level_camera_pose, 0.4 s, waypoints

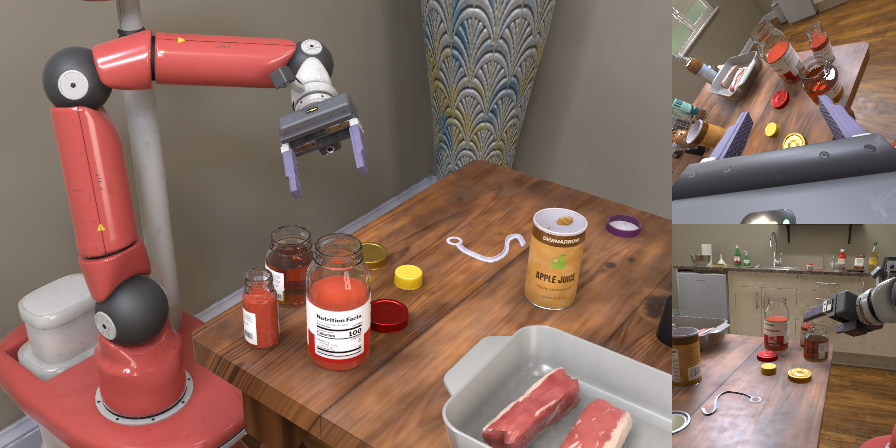R -14 516 1037, 14 41 -90, -92 38 3, 88. Camera 649, 0 50 87, 100 1 0
R496629509514541410408538503088

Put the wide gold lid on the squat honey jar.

R501629510523568431452570553082
